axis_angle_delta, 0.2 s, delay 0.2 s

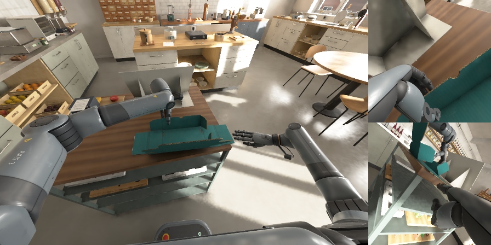R 496 -412 786, 17 37 -91, 41 82 41, 51, tips 28 82 93, 34 145 94, 6 153 101, -22 144 97. L 629 38 916, -35 -2 -94, -94 -5 35, 37, tips 17 -20 124, 26 -73 125, 6 -73 124, -15 -73 121. Base. Camera 130 -7 1413, 69 -6 -72, -9 -100 0

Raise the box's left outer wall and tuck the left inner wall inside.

right position: 0.0 0.0 0.0; gripper: 5.1; thumb: 0.0 0.0 -0.1; index: 0.1 0.1 -0.1; middle: 0.0 0.1 0.0; ring: 0.0 0.0 0.0
left position: 0.0 0.0 -0.5; rotation: 0.01 -1.00 0.09 0.1; gripper: 3.1; thumb: 0.0 -0.1 0.0; index: 0.0 0.1 0.0; middle: 0.0 0.1 0.1; ring: 0.0 0.1 0.0
base: 0.0 0.0 0.0
